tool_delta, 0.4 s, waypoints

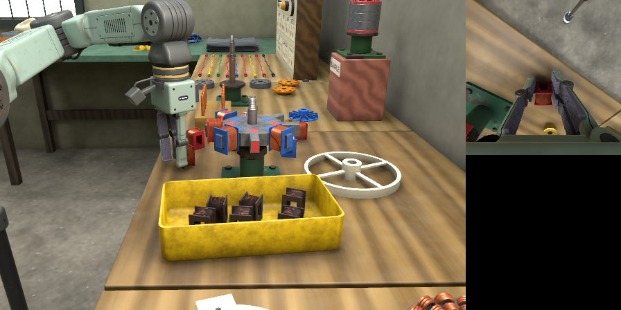R -111 299 727, 0 100 0, -56 0 83, 29. Base. Camera 328, 0 38 92, 100 1 0

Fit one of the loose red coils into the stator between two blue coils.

R521483466500500490491 B500500500
